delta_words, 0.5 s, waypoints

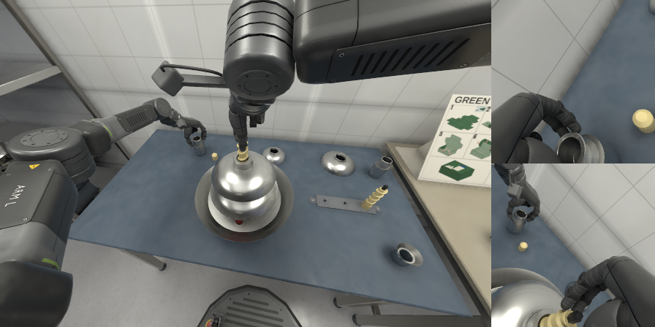R -15 239 292, 0 100 0, -12 0 99, 18, tips 15 28 125, 23 61 125, 6 62 125, -10 43 56, -22 42 51. L -235 478 589, 0 100 0, -64 0 -77, 48, tips 15 -16 124, 24 -78 126, 6 -78 125, -10 -40 66, -21 -39 60. Base. Head 10 39. Camera 558, -2 74 68, 100 2 0

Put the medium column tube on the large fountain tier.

R right 1 down 1 open 4t500497500i500502500m500503500r500500500l500500500 L right 0 close 14t500493500i500510500m500506500r500500500l500499499 B500500500
